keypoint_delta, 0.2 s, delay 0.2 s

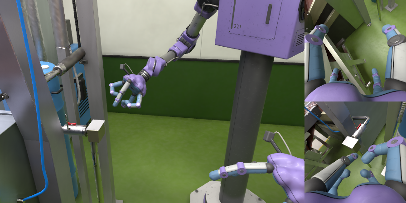R -173 541 1074, -66 48 -58, 13 83 54, 15, tips 0 0 179, 34 0 132, 0 35 132, -34 0 132. L 227 516 466, -73 68 11, 14 -1 99, 195, tips 0 110 179, 110 0 179, 0 -110 179, -110 0 179. Camera 1413, 0 44 90, 100 0 0

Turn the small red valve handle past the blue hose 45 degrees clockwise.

R449475436502558553512540557t500501499i500500500m500499500r500500500 L500500500500500500500500500
